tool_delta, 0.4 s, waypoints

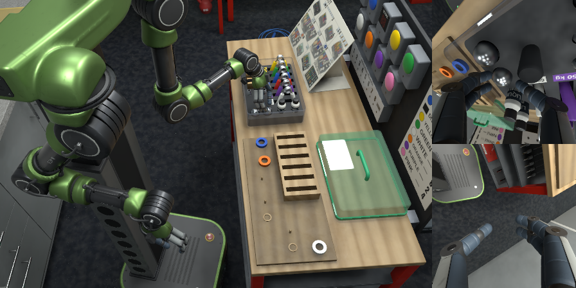R -195 1119 502, 34 94 -9, 91 -35 -24, 40, tips 0 -29 145, 12 28 146, -12 28 146. L 143 1149 1125, 22 89 -39, 50 24 83, 40, tips 0 29 145, 12 -28 147, -12 -28 146. Base. Camera 2077, -4 78 63, 100 6 0

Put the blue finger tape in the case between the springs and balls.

R500500500500500500501t500500500i500500500m500500500 L476448468492514494510t500506501i500496500m500496500 B500500500
